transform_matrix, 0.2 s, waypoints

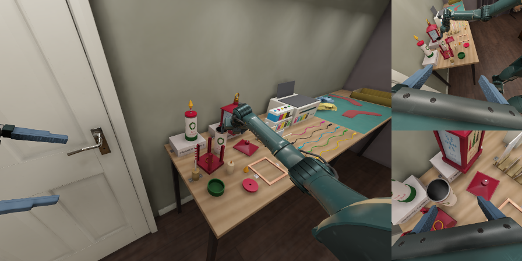R 658 -441 192, 53 -24 -81, -39 -92 1, 94. L 384 150 413, 24 -81 -54, -91 1 -42, 110. Base. Camera 113 -31 616, 79 -29 -54, -35 -94 0
right matrix: 0.751 -0.388 0.535 0.658 -0.307 -0.922 -0.237 -0.441 0.585 0.013 -0.811 0.192; gripper: 0.094
left matrix: -0.347 -0.906 0.243 0.384 -0.592 0.011 -0.806 0.150 0.728 -0.424 -0.540 0.413; gripper: 0.110
base: 0.000 0.000 0.000

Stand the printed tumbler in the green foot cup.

right matrix: 0.675 -0.365 0.642 0.683 -0.258 -0.931 -0.258 -0.423 0.692 0.009 -0.722 0.199
left matrix: -0.347 -0.906 0.243 0.384 -0.592 0.011 -0.806 0.150 0.727 -0.424 -0.540 0.413
